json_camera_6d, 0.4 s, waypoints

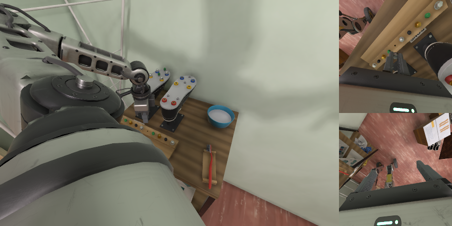R 431 282 91, 0 72 70, 53 59 -61, 110. L -100 23 588, 0 72 70, -5 -69 72, 12. Base. Head 58 44. Camera 529, 0 -72 -69
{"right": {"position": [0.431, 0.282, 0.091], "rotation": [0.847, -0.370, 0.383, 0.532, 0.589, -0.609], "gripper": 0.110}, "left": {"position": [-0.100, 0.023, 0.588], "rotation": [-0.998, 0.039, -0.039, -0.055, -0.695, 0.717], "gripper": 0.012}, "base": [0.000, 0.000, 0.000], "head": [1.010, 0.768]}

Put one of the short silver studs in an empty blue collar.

{"right": {"position": [0.431, 0.282, 0.092], "rotation": [0.847, -0.370, 0.383, 0.532, 0.589, -0.609], "gripper": 0.110}, "left": {"position": [-0.078, -0.037, 0.562], "rotation": [-0.725, 0.480, -0.494, -0.689, -0.505, 0.520], "gripper": 0.000}, "base": [0.000, 0.000, 0.000], "head": [1.010, 0.768]}
